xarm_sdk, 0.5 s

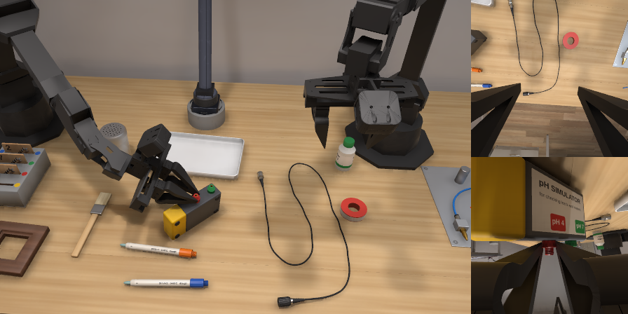R 352 20 83, 4 85 -52, -99 9 6, 15. L 378 278 254, 1 2 -100, -4 100 2, 66. Camera 870 134 662, -74 -5 -67, -7 100 1
right.set_servo_cartesian([351.8, 20.2, 82.7, 173.0, 58.4, -101.2])
right.set_gripper_position(193)
left.set_servo_cartesian([377.8, 278.0, 254.3, 178.7, 0.7, -178.0])
left.set_gripper_position(850)

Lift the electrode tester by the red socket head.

right.set_servo_cartesian([351.3, 15.5, 81.0, 180.7, 65.1, -91.1])
right.set_gripper_position(131)
left.set_servo_cartesian([377.8, 278.1, 254.3, 178.8, 0.7, -178.0])
